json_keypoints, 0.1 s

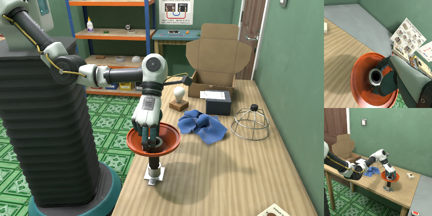R 496 -487 137, 0 0 -100, -28 -96 0, 50, tips 17 14 125, 25 79 126, 6 79 126, -10 42 56, -22 42 51. Base. Camera 496 -1055 574, 4 87 -49, 100 -6 -1
{"arm": {"points": [496.1, -486.8, 257.1, 505.9, -453.2, 137.0, 486.3, -520.9, 137.1], "thumb": [16.9, 14.0, 124.6], "index": [24.5, 79.5, 125.7], "middle": [6.2, 79.5, 125.9], "ring": [-9.8, 42.3, 56.1], "little": [-21.7, 41.7, 50.8]}, "base": [0.0, 0.0, 0.000]}

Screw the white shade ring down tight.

{"arm": {"points": [494.8, -486.7, 258.3, 488.4, -448.0, 138.3, 501.2, -525.5, 138.4], "thumb": [15.9, 9.0, 124.6], "index": [24.5, 84.4, 125.8], "middle": [6.2, 84.5, 125.9], "ring": [-9.9, 41.1, 56.0], "little": [-21.4, 41.7, 50.7]}, "base": [-0.1, 0.0, 0.000]}
